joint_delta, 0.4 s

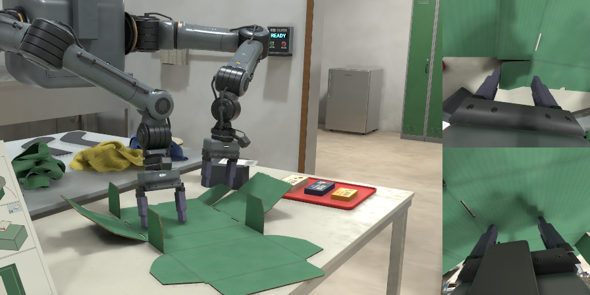R joints 88 3 -119 86 -62 -17 3, 496 -4 18, 29 -5 -96, 16 99 0, 88. L joints 88 51 -111 112 -65 -5 -42, 411 238 57, -2 -11 -99, -18 -98 11, 67. Torso joints 398. Base. Camera 1584 -776 465, -74 65 -19, 65 76 3

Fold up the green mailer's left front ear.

R495501495499506495498501 L491568546511561622454499
